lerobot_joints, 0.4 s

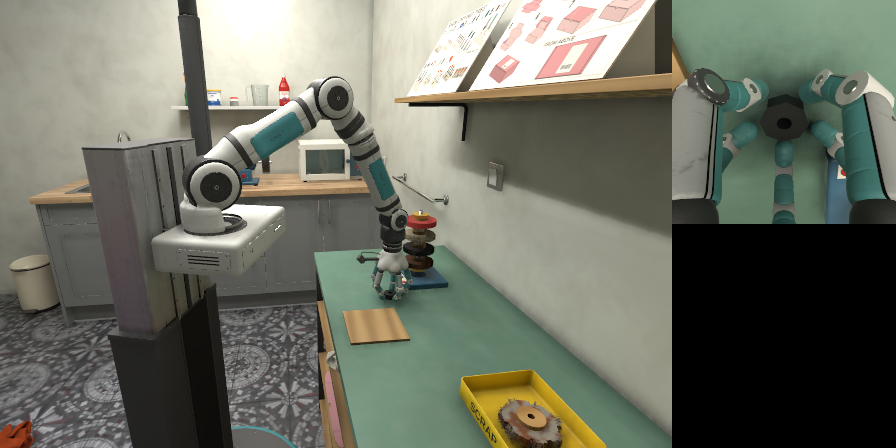R joints -38 52 101 0 27 -10, 474 319 841, 0 0 -100, 68 73 0, 52, tips 0 -34 147, 32 -10 146, 20 27 147, -20 27 147, -32 -10 146. Torso joints 784. Base. Camera 493 -767 1413, -17 94 -30, 98 18 0
{"j1.pos": -37.6, "j2.pos": 52.1, "j3.pos": 101.0, "j4.pos": -0.1, "j5.pos": 26.9, "j6.pos": -9.5, "grip.pos": 33, "thumb_x.pos": 0.0, "thumb_y.pos": -34.2, "thumb_z.pos": 146.9, "index_x.pos": 31.6, "index_y.pos": -10.1, "index_z.pos": 146.2, "middle_x.pos": 20.0, "middle_y.pos": 27.3, "middle_z.pos": 147.0, "ring_x.pos": -19.8, "ring_y.pos": 27.1, "ring_z.pos": 146.7, "little_x.pos": -32.3, "little_y.pos": -10.1, "little_z.pos": 146.1, "t1.pos": 783.7, "forward.pos": 0.0, "left.pos": 0.0, "turn_left.pos": 0.0}

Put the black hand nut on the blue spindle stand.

{"j1.pos": -37.5, "j2.pos": 52.2, "j3.pos": 101.0, "j4.pos": -0.1, "j5.pos": 26.7, "j6.pos": -9.6, "grip.pos": 28, "thumb_x.pos": 0.0, "thumb_y.pos": -29.2, "thumb_z.pos": 146.9, "index_x.pos": 28.1, "index_y.pos": -9.1, "index_z.pos": 147.2, "middle_x.pos": 16.5, "middle_y.pos": 23.3, "middle_z.pos": 147.0, "ring_x.pos": -17.3, "ring_y.pos": 23.6, "ring_z.pos": 146.7, "little_x.pos": -29.3, "little_y.pos": -9.6, "little_z.pos": 147.1, "t1.pos": 783.7, "forward.pos": 0.0, "left.pos": 0.0, "turn_left.pos": 0.0}
